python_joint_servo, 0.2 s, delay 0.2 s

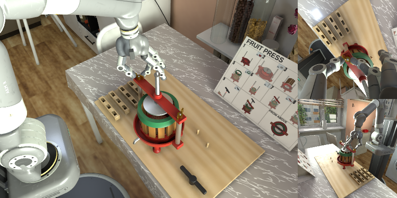R joints 5 5 28 113 -25 71 29, 479 155 281, 5 -2 -100, 92 -39 6, 16, tips 0 -21 176, 30 98 175, 0 19 178, -30 95 176. Torso joints 707. Camera 265 -472 899, 24 60 -76, 90 -42 -5
arm.servo_j([0.080, 0.084, 0.484, 1.979, -0.436, 1.234, 0.504])
arm.gripper.move(0.016)
arm.move_thumb(0.000, -0.021, 0.176)
arm.move_index(0.030, 0.098, 0.175)
arm.move_middle(0.000, 0.019, 0.178)
arm.move_ring(-0.030, 0.095, 0.176)
torso.move(0.707)

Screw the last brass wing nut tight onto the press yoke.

arm.servo_j([0.082, 0.073, 0.481, 1.961, -0.440, 1.268, 0.500])
arm.gripper.move(0.038)
arm.move_thumb(0.000, -0.034, 0.176)
arm.move_index(0.030, 0.110, 0.168)
arm.move_middle(0.000, 0.032, 0.178)
arm.move_ring(-0.030, 0.109, 0.169)
